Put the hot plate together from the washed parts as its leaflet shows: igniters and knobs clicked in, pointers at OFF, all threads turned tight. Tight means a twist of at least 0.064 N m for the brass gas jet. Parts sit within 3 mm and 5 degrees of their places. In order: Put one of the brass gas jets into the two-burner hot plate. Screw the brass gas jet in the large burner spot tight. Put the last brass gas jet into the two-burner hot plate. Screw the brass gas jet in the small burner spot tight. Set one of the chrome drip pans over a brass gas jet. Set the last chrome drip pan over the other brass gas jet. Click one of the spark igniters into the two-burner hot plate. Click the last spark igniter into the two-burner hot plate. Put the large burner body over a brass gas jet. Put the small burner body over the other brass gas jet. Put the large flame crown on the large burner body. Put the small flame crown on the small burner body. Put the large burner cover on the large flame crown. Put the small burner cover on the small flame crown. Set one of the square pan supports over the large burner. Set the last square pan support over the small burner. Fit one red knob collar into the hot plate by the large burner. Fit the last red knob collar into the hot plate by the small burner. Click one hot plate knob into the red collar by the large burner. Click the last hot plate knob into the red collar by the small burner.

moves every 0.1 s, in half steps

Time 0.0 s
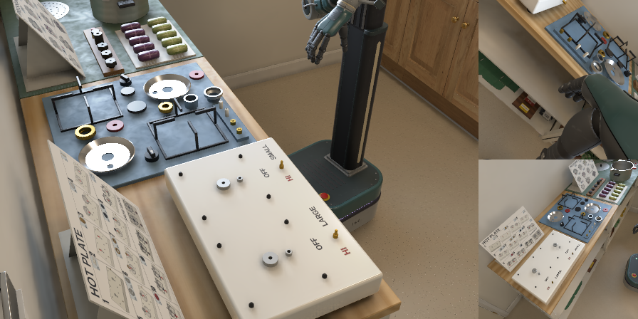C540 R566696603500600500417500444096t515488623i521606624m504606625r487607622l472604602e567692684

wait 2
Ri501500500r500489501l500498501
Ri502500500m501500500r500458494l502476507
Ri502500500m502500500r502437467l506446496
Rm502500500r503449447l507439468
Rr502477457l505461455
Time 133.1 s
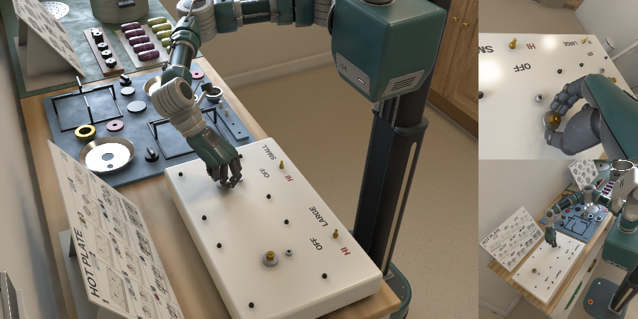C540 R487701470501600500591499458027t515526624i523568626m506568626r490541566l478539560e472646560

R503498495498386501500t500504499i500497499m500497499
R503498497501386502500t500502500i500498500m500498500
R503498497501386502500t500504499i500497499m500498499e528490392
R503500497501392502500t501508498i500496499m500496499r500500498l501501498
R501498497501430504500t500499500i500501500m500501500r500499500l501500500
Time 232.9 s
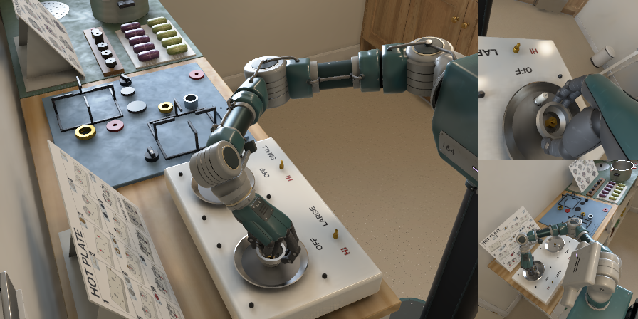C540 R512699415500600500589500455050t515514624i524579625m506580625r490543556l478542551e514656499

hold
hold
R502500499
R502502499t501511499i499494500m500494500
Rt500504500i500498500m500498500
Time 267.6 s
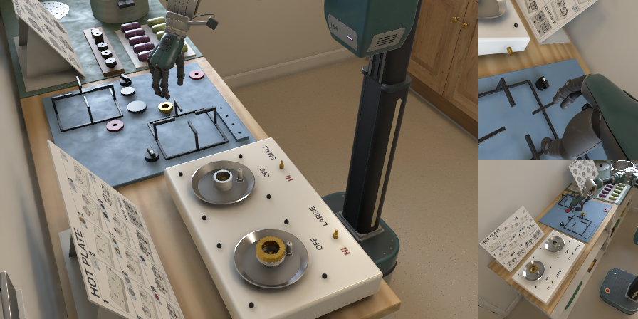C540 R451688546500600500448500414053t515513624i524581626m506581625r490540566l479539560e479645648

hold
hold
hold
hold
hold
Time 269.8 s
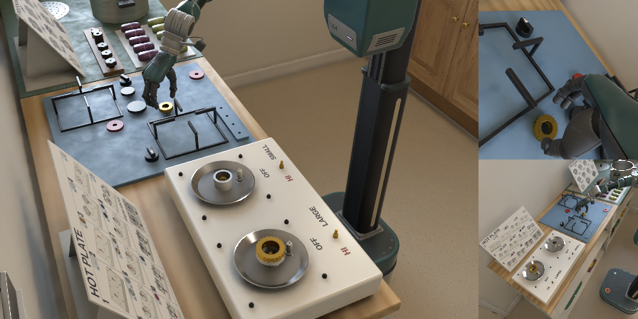C540 R440712569500600500433500426053t515513624i524581626m506581625r490540566l479539560e487654663

R504520507
R504526507e504504505
R503526503e500502500
R503520501t500503500i500497500m500497500
R504514499t500505500i500495500m500495500
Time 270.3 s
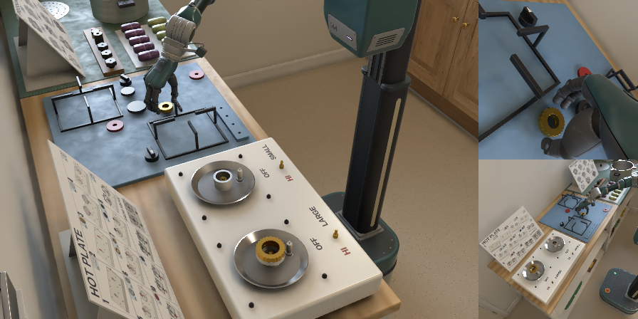C540 R440718570500600500433500426052t515513624i524581626m506580625r490540566l479539560e488655664

Ri500495500m500495500
Rt500504500i500495500m500495500
Rt500504500i500495500m500495500
Rt500504500i500494500m500495500
Rt500504500i500494500m500495500
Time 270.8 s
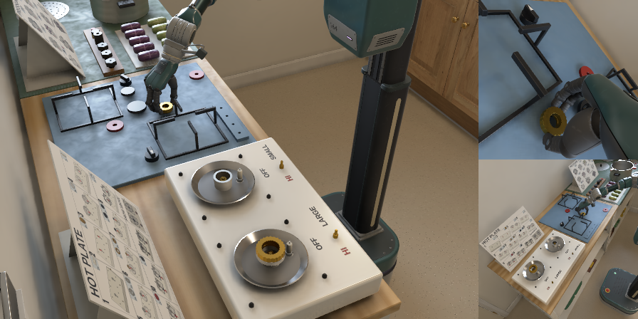C540 R441719570500600500433500426039t515519625i524573626m506572626r490540566l479539560e488655664

Rt500502500i500498500m500499500
R502500499t501508499i500497499m500497499r500500498l500500499
R502498499t501514497i499495498m500495498r500500497l500500497
R504490499t501516497i499494499m500494498
R504476499t501516497i499492499m500492498r500500497l501500497
R502454499r500500497l501500497
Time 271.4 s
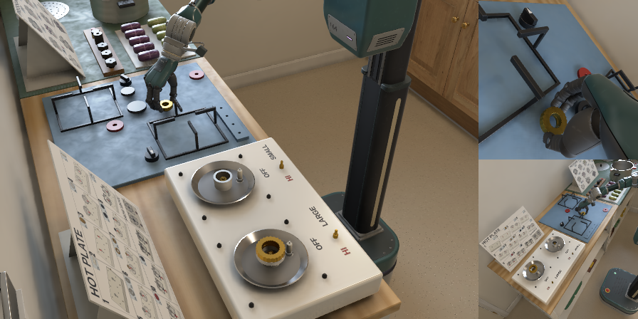C540 R441716570500600500433500426036t515521624i524572626m506571626r490540563l479539556e488654664

R501436497i499491498r500500497
R504426492r500500497l500500498
R510428484r500500497l500500498
R519442462500498500500
R530460438500496500500e477492461
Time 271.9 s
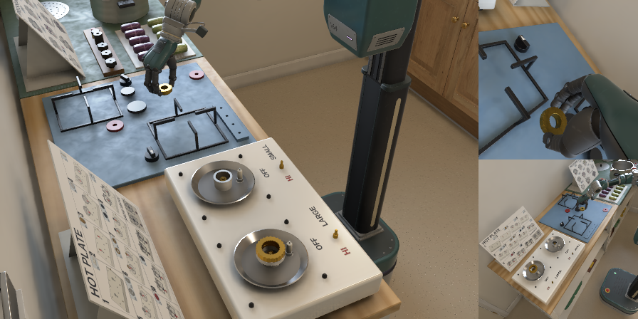C540 R443699565500600500434500425036t515520625i524571626m506571626r490540558l479539553e487650663

R541476413500494500500r500501498l500501499e468498441
R546484396500492500500e463500426
R550492391500492500500e464504415
R550490391500492500500r499501499l500501499
R551490393500492500500
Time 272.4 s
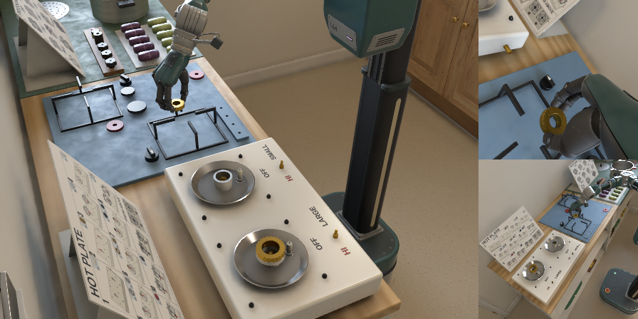C540 R454697541500600500438500421036t515520625i524571626m506571626r490541557l479540552e478650643

R551490393500492500500
R550490391500492500500r500502499l500501499e485502402
R550490391501492502500e490498400
R550490391499492503500e497492394
R551490393498492501500
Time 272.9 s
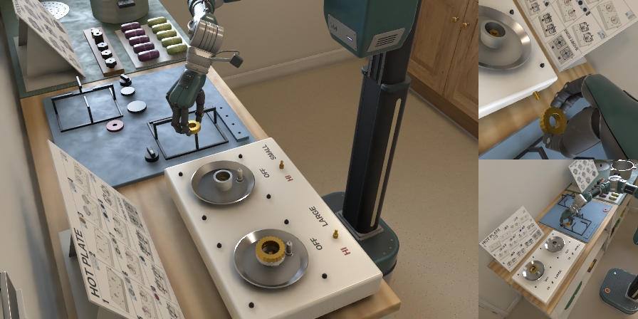C540 R468694509500600500445500417036t515520625i524571626m506571626r490543556l478542551e474650616

R551490393498492501500
R550490391500492500500
R550490391500492500500
R550492391498492501500e533492395
R549494398499492503500
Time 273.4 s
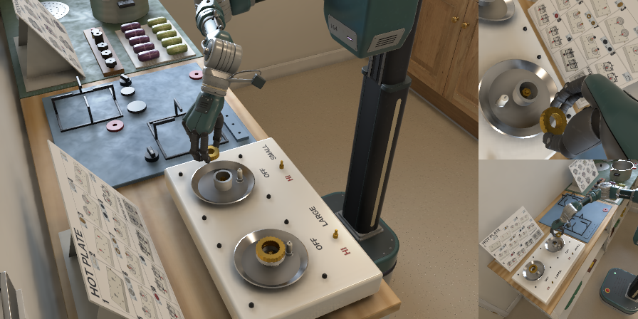C540 R481692481501600500451500413036t515520625i524571626m506571626r490543556l478542550e480649588

R543496408499492503500
R534498430e535488434
R521498455498498501500e522474459
R510496480e510478480
R503498497
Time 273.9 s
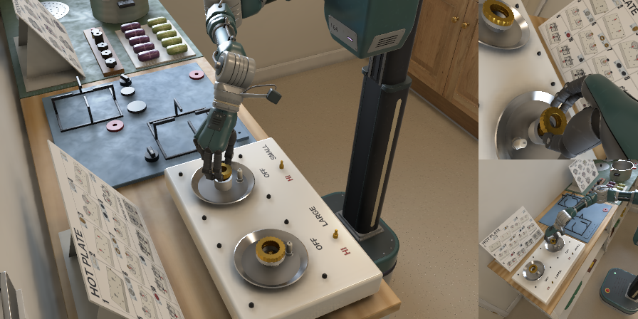C540 R487692467500600500454500411036t515520625i524571626m506571626r490543556l478542550e488644573

hold
hold
hold
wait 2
R501500504
hold
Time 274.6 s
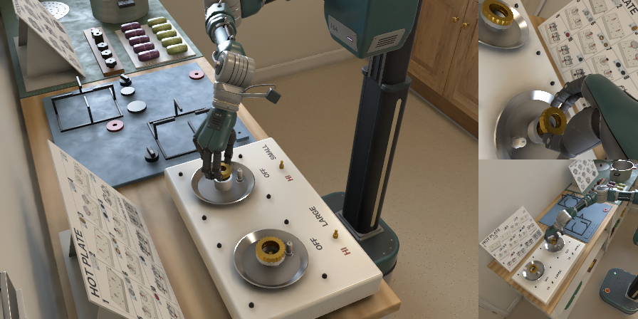C540 R487692468500600500454500411036t515520625i524571626m506571626r490543556l478542550e487644573

hold
hold
R503500503
R504502505
R504508507
R504512507
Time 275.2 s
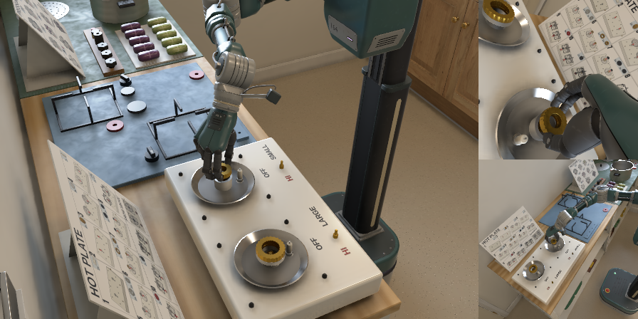C540 R487694469500600500454500411036t515520625i524571626m506571626r490543556l478542550e487645574

R504514507
R501514504
R503510501
R503506501
hold
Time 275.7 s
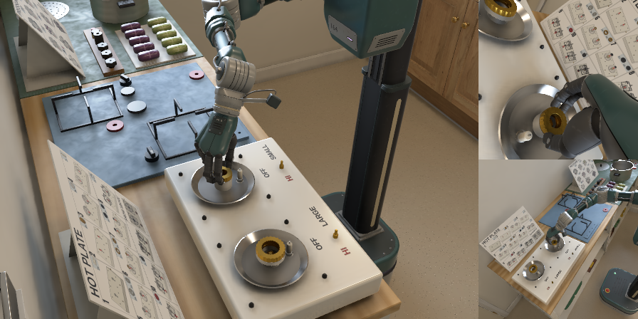C540 R487697469500600500454500411036t515520625i524571626m506571626r490543556l478542550e487647575

R503500501
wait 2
R502500499
R502502499t500512498i499494499m500494498
Rt500504500i500498500m500498500
R502504499t500499500i500501500m500501500
Rt500499500i500501500m500502500
R503502501t500499500i500502500m500502500
Rt500498500i500503500m500503500
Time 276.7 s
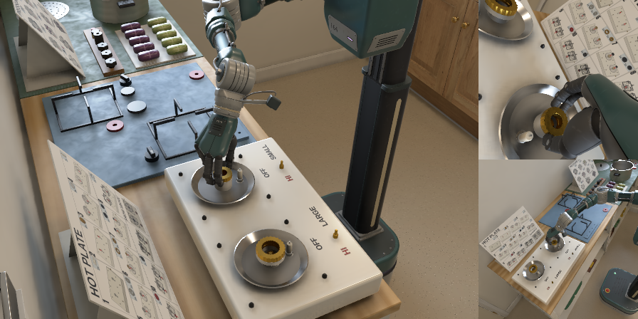C540 R487697469500600500454500411040t515518625i524573626m506573626r490543556l478542550e487648574

R503496503t500495500i500506500m500506500r500499501l500499501
Rt500494500i500507500m500508500r500499502l501497503
Rt500496500r500498506l500499504
Rr500499504l500499503
Rl501499505
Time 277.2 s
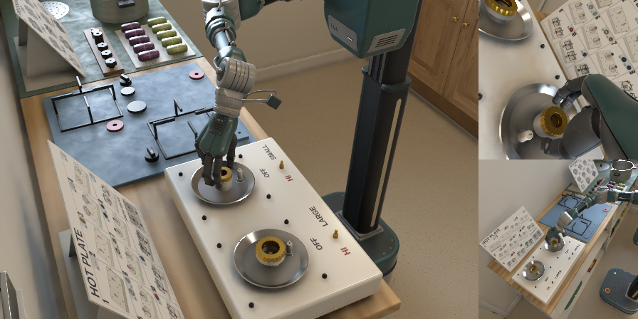C540 R487697470500600500454500411053t514513625i524580626m506581626r490541560l478540554e487647575

R503498501r500498503l501499504
R503488501r500498503l501500504
R499476504r500499503l500500502
R490464516500498500500r500500502
R480462534500494500500t501498500i500503500m500502500l500500501
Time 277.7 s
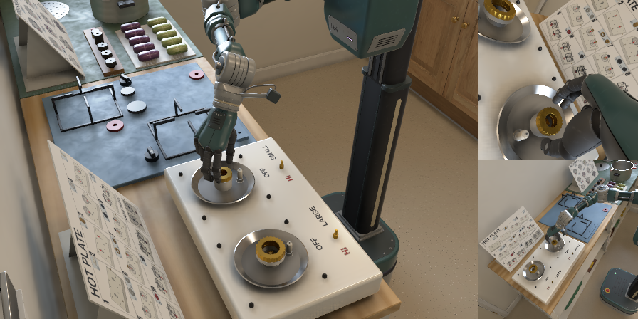C540 R487693471500600500455500411054t514512625i524580626m506581626r490539564l479539559e486645576

R462472563500490500500t501493500i500508500m500507500r500501501
R446490587500488500500r500501501e460496589
R434504602500486500500r500501501
R433508604500484500500
R433514604501484497500
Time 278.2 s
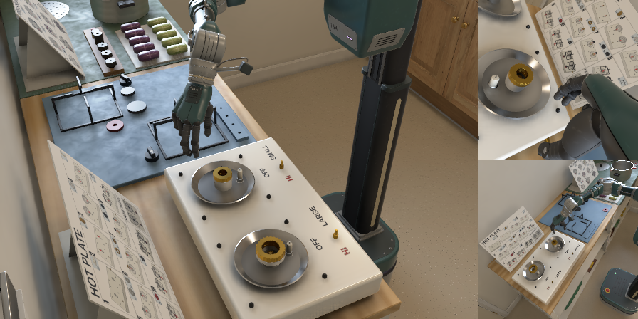C540 R472690493499600499465499406068t515506625i524588626m506588626r490540566l479539560e476645599

R435514603501484497500e485512602
R435516603502486499500e492510597
R435516603500486500500e498514589
R433516604500484500500e503514587
R432516602500484500500
